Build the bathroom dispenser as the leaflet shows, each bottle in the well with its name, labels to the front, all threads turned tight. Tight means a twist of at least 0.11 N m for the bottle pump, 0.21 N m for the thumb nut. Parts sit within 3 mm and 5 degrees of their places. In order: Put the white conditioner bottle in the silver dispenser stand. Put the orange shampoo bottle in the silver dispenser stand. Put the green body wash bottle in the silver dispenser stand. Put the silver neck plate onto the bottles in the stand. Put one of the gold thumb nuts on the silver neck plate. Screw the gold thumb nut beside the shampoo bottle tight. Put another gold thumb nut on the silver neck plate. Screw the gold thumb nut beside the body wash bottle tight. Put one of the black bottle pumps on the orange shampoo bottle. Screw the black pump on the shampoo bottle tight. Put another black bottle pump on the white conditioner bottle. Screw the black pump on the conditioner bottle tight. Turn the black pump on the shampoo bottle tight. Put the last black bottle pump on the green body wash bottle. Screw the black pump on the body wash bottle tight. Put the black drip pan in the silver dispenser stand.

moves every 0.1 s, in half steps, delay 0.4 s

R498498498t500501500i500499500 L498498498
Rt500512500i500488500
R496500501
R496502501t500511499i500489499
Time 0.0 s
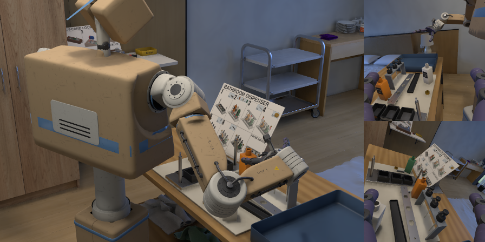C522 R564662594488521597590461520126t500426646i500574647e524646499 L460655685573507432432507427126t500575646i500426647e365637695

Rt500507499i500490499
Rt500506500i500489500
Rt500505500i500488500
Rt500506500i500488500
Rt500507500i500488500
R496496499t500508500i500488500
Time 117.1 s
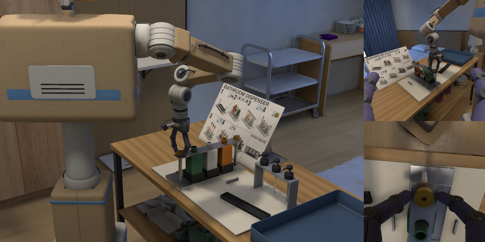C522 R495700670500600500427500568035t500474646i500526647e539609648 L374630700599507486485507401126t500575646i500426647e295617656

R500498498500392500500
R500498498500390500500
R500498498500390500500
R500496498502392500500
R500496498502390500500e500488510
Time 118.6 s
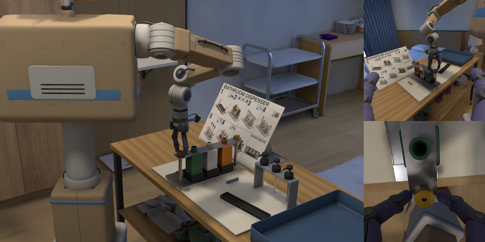C522 R495700670500600500560500420035t500474646i500526647e539604652 L374630700599507486485507401126t500575646i500426647e295617656

R500498498500392500500
R499498496500394500500
R500496498500426502500
R500496498500468502500
hold
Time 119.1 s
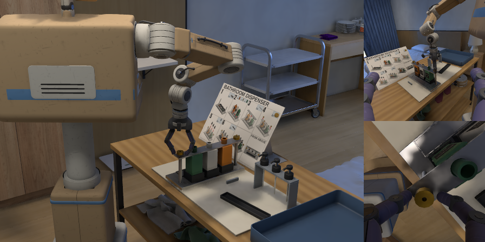C522 R495700670500600500600500507035t500474646i500526647e538602654 L374630700599507486485507401126t500575646i500426647e295617656

hold
R502498498t500503500i500496500
Rt500505500i500494500
hold
Rt500505500i500494500
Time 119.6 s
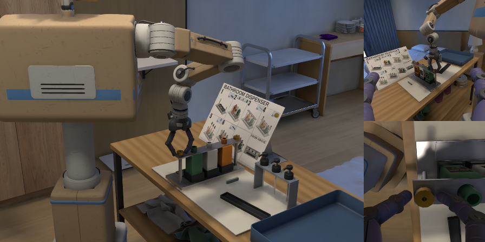C522 R495700670500600500587501549035t500474646i500526647e539602654 L374630700599507486485507401126t500575646i500426647e295617656

Rt500500501i500494500
Rt500501500i500497499
Rt500508497i500488495
Rt500515494i500480491
R499498496500502500500t500517493i500476489
R499498496500536500500i500477490
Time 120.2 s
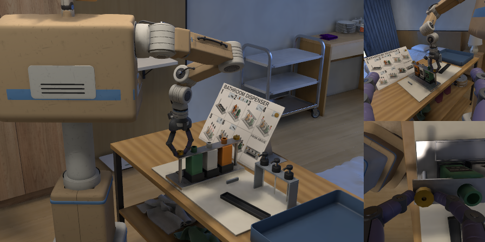C522 R495700670500600500588500548024t500478647i500519647e539602653 L374630700599507486485507401126t500575646i500426647e295617656

R500496498500578500500t500516494
R500496498500602498500
R500496498500608498500i500477490
R500496498500606500500
R500496498502610500500e500502500
R500496498502608500500
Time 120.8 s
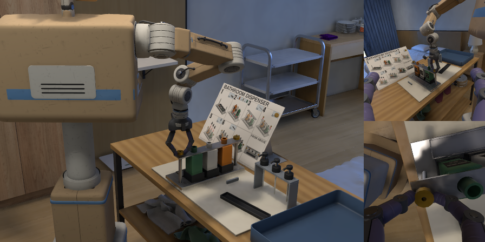C522 R495700670500600500599500514021t500481646i500518646e539603653 L374630700599507486485507401126t500575646i500426647e295617656

R500496498500610500500
R500496498500610500500
R500496498500612500500
R500496498500608500500
R500496498500610500500
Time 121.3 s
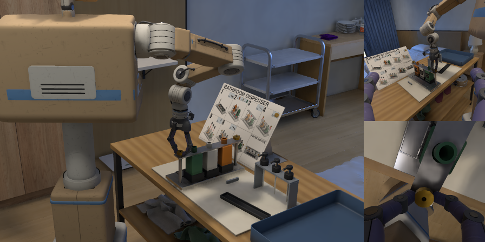C522 R495700670500600500568500426021t500481646i500518646e539604652 L374630700599507486485507401126t500575646i500426647e295617656

R500496498500610500500
R500496498500610500500
R500496498500610500500e497500503
R500496500500608500500
R500496500500610500500
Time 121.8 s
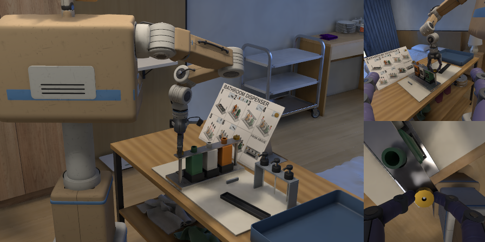C522 R495700669500600500476500403021t500481646i500518646e539606650 L374630700599507486485507401126t500575646i500426647e295617656

R500496498500608500500
R502496498500610500500
R502496498500610500500
R502496498500610500500
R500496498500610500500
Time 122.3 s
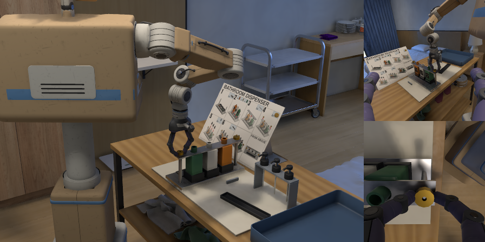C522 R495700670500600500406500466021t500481645i500518646e539607649 L374630700599507486485507401126t500575646i500426647e295617656

R502496498500608500500
R502496498500608500500e498502502
R502496498500610500500
R502496498500606500500
R502496498500608500500
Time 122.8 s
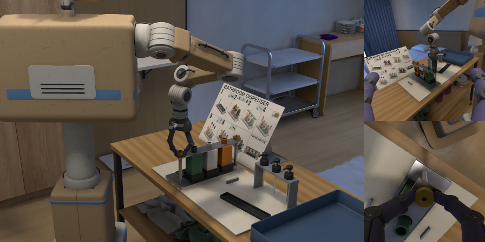C522 R495700670500600500420500560021t500481646i500518646e539610647 L374630700599507486485507401126t500575646i500426647e295617656

R500496498500606500500
R500496498500572500500
R502496498500534500500
hold
hold
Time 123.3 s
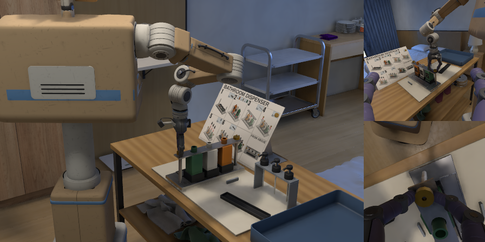C522 R495700670500600500505500600021t500481646i500518646e539611647 L374630700599507486485507401126t500575646i500426647e295617656

hold
hold
hold
Rt500510496i500484494
Rt500502499i500496499
Rt500498500i500501500
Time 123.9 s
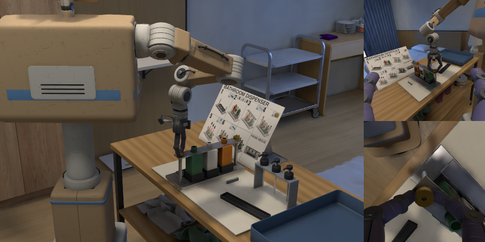C522 R495700670500600500528500596022t500480646i500518646e539611646 L374630700599507486485507401126t500575646i500426647e295617656

Rt500497500i500504500
R500496498t500496500i500505500
hold
Ri500503500
Ri500502500
Rt500499500
hold
R499498496500488500500
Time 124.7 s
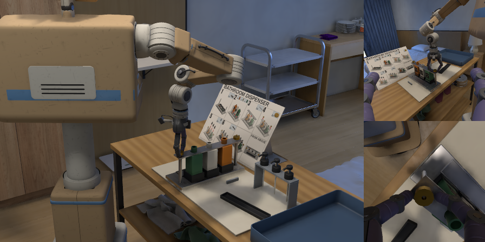C522 R495700670500600500528500596033t500475646i500524647e539611646 L374630700599507486485507401126t500575646i500426647e295617656

R499498496500448500500
R500498498500410500500
R500498498500394500500e500488510
R500498498500392500500
R500496498500392500500
R502498498500388500500
R502498498500390500500
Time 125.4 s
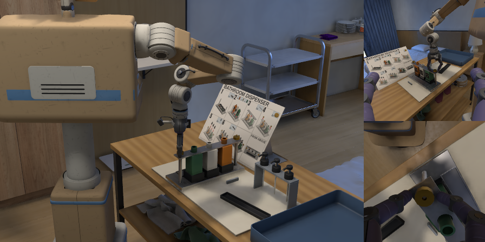C522 R495700670500600500485500599034t500474646i500525647e539610647 L374630700599507486485507401126t500575646i500426647e295617656

R500498498500392500500
R500498498500390500500
R500498498500392500500
R500496498500392500500
R500496498500390500500e500490510
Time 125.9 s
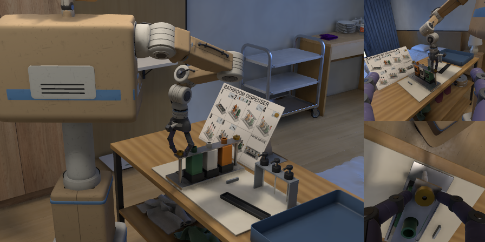C522 R495700670500600500409500542034t500474646i500525647e539609648 L374630700599507486485507401126t500575646i500426647e295617656

R500498498500390500500
R500498498500390500500
R499498496500392500500
R500498498500390500500
R502498498500390500500
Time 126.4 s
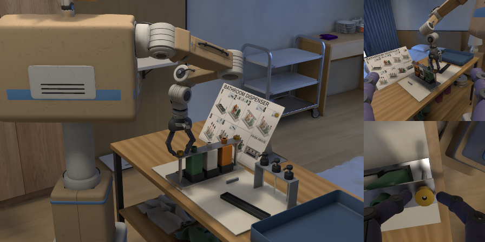C522 R495700670500600500415500448034t500474646i500525647e539607650 L374630700599507486485507401126t500575646i500426647e295617656

R500496498500392500500
R500496498500392502500e500488508
R500498498500392502500
R502498498500390500500
R501498496502390500500
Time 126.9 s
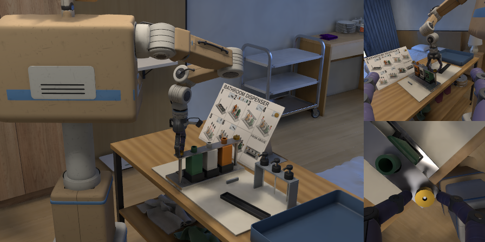C522 R495700670500600500486500401034t500474646i500525647e539606651 L374630700599507486485507401126t500575646i500426647e295617656

R499498496502390500500
R500498498500390500500
R500496498500392500500
R500496498500390500500
R500498498500392500500e496488511
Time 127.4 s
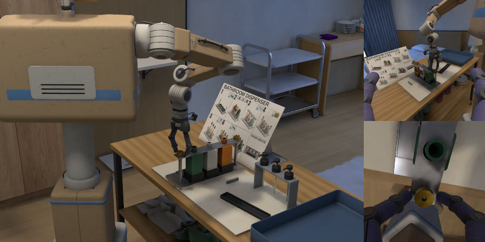C522 R495700670500600500581500441034t500474646i500525647e539604652 L374630700599507486485507401126t500575646i500426647e295617656

R500498498500402500500
R500498498500442500500
hold
hold
Rt500502500i500497500
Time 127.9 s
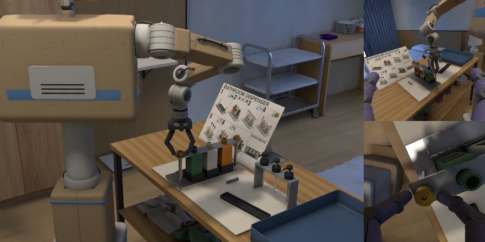C522 R495700670500600500594500534034t500474646i500525647e538602654 L374630700599507486486507401126t500575646i500426647e295617656

Rt500504500i500495500
Rt500504500i500495500
Rt500504500i500495500
Rt500504500i500495500
Rt500504500i500499500
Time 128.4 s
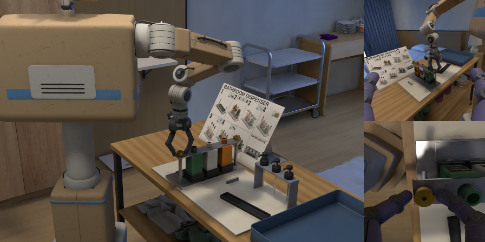C522 R495700670500600500588500548030t500476646i500523647e538602654 L374630700599507486485507401126t500575646i500426647e295617656

Rt500504498i500493497
Rt500510496i500483493
Rt500515494i500475489
R500496498500530500500t500515494
R500496498500572500500t500516494
R500496498500600500500
R500496498500610500500
R500496498500612500500
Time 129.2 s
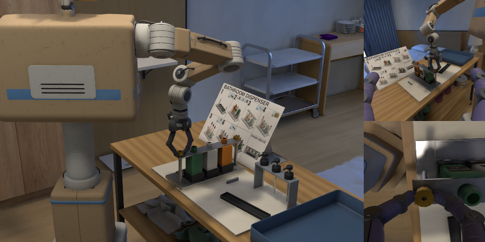C522 R495700670500600500589500547021t500481645i500518646e538602654 L374630700599507486485507401126t500575646i500426647e295617656

R500496498502610500500
R500496498502610500500
R500496498500610500500e498504500
R500496498500610500500
R500496498500608500500
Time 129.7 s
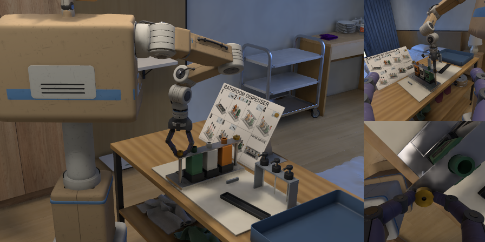C522 R495700670500600499592500460020t500481646i500518646e539604652 L374630700599507486485507401126t500575646i500426647e295617656

R500496498500610500500
R500496498500610500500
R500496498500610500500
R500496498500608500500
R500496500500610500500e498500502
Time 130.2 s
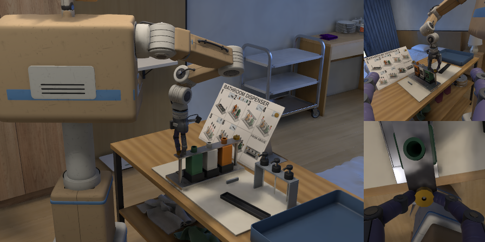C522 R495700670500600500527500404020t500481645i500518646e539605651 L374630700599507486485507401126t500575646i500426647e295617656

R500496500500608500500
R500496498500610500500
R502496498500610500500
R502496498500610500500
R502496498500608500500
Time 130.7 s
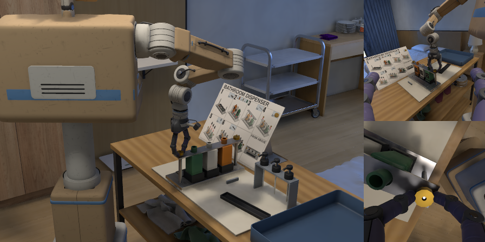C522 R495700670500600500428500431020t500481645i500518646e539607650 L374630700599507486485507401126t500575646i500426647e295617656

R500496498500608500500
R502496498500608500500
R502496498500608500500
R500496498500608500500e498500502
R500496498500610500500
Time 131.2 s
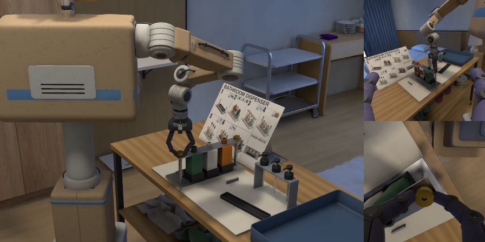C522 R495700670500600500402500521020t500481645i500518646e539609648 L374630700599507486485507401126t500575646i500426647e295617656

R502496498500612500500
R502496498500608500500
R500496498500608500500
R500496498500578500500
hold
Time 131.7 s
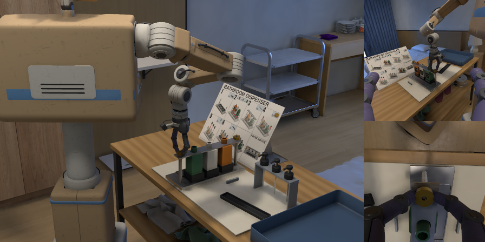C522 R495700670500600500463500593020t500481646i500518646e539610647 L374630700599507486485507401126t500575646i500426647e295617656

R500496498500508500500
hold
hold
hold
hold
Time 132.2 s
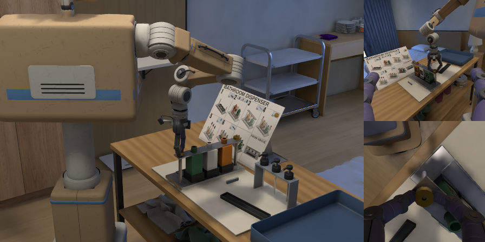C522 R495700670500600500526500596020t500481646i500518646e539611647 L374630700599507486485507401126t500575646i500426647e295617656

R502494498
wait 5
Rt500509497i500486495
R500494498t500502499i500497499
Rt500498500i500502500
Rt500497500i500504500
Rt500496500i500504500
hold
Ri500503500
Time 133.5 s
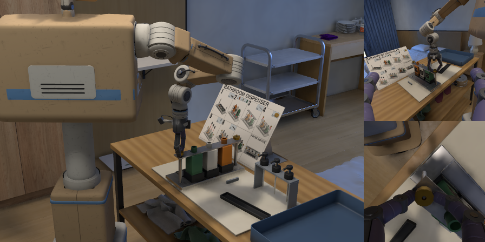C522 R495700670500600500526500596024t500479646i500519647e539611647 L374630700599507486485507401126t500575646i500426647e295617656

Rt500499500
Rt500499500
Ri500501500
R500498498500484500500
R500498498500444500500
R500498498500408500500
R502498498500394500500
R501498496500392500500e502488510
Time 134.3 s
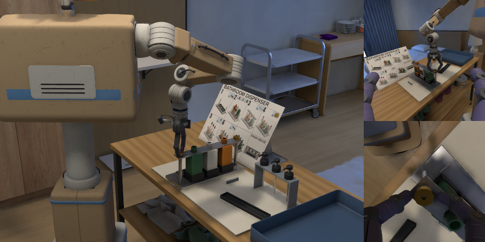C522 R495700670500600500526500597033t500475646i500524647e539611647 L374630700599507486485507401126t500575646i500426647e295617656

R499496496500392502500
R500496498500390500500
R500498500500392500500
R500498498500392500500
R500498498500392500500
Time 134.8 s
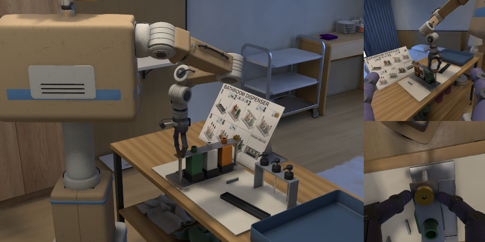C522 R495700670500600500445500584034t500475646i500525647e539609648 L374630700599507486485507401126t500575646i500426647e295617656

R502498498500390500500
R502498498500392500500
R500496498500392500500
R500496498500390500500
R499498496500390500500e498490511
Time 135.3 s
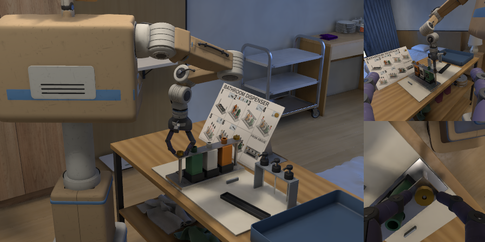C522 R495700670500600500400500502034t500475646i500525647e539608649 L374630700599507486485507401126t500575646i500426647e295617656

R500498498500392500500
R500498498500390500500
R500498498500392500500
R500498498500394502500
R500496498500394502500
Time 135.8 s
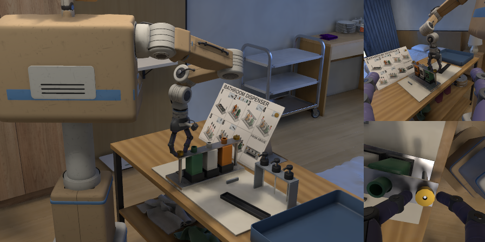C522 R495700670500600500443500418034t500475646i500525647e539606650 L374630700599507486485507401126t500575646i500426647e295617656

R502496498502390500500
R501498496502392500500
R499498496500390500500e498490511
R500498498500392500500
R500498498500392500500
